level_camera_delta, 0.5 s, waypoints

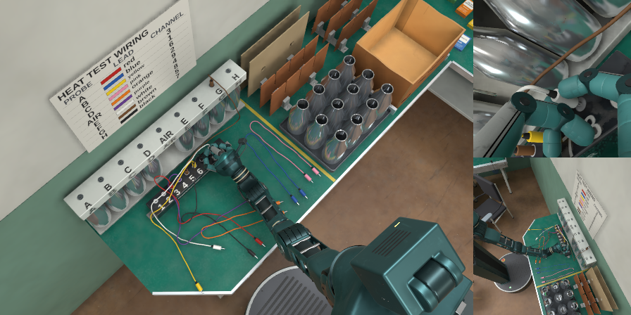R -95 1428 643, -67 29 69, 26 95 -16, 21, tips 0 29 104, 14 8 135, -9 5 134. Base. Camera 1505, 1 92 39, 100 -1 0

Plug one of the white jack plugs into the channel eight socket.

R498515499498500500486t500500500i490494494m507496494 B500500500
